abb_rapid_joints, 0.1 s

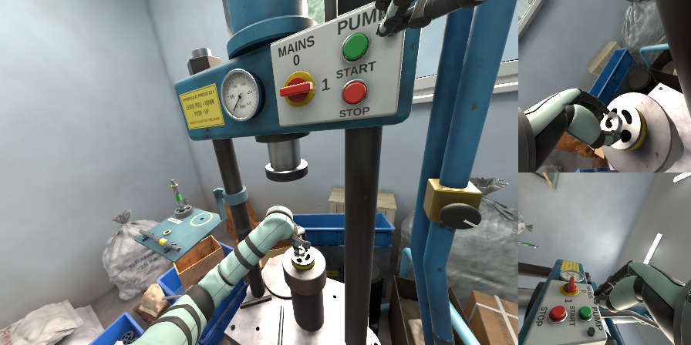R joints 109 37 -23 108 86 -56 -6, 409 95 1364, 68 69 -23, -52 68 52, 0, tips 12 33 104, 18 40 105, 4 40 105. L joints 41 45 -5 103 67 -110 68, 591 337 838, -1 0 -100, -98 -19 1, 30, tips 13 -18 104, 18 -61 105, 3 -60 105. Torso joints 158. Base. Head 43 10. Camera 196 65 1311, 66 67 -34, 66 -73 -16
T_ROB_R: MoveAbsJ [108.9,37.1,-23.0,107.9,86.4,-56.2,-6.1], vmax, fine, tool0;
T_ROB_R: g_MoveTo 0.0;
T_ROB_R: Set_thumb [11.6,32.6,104.2];
T_ROB_R: Set_index [18.1,39.6,104.6];
T_ROB_R: Set_middle [3.7,40.5,105.0];
T_ROB_L: MoveAbsJ [40.9,45.5,-4.8,103.4,66.8,-109.7,67.5], vmax, fine, tool0;
T_ROB_L: g_MoveTo 29.8;
T_ROB_L: Set_thumb [13.0,-18.1,104.1];
T_ROB_L: Set_index [17.5,-61.0,105.2];
T_ROB_L: Set_middle [3.5,-60.0,104.7];
Set_torso [158.0];
Set_base [0.0,0.0,0.0];
Set_head [43.2,9.6];

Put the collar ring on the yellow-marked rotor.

T_ROB_R: Set_thumb [11.9,36.5,103.1];
T_ROB_R: Set_index [18.1,41.6,104.6];
T_ROB_R: Set_middle [3.7,40.7,104.6];
T_ROB_L: MoveAbsJ [41.4,44.4,-5.8,102.1,64.7,-107.8,66.7], vmax, fine, tool0;
T_ROB_L: g_MoveTo 14.8;
T_ROB_L: Set_thumb [15.0,-39.1,98.1];
T_ROB_L: Set_index [17.3,-45.3,101.2];
T_ROB_L: Set_middle [4.1,-53.0,102.7];
Set_head [43.1,9.7];
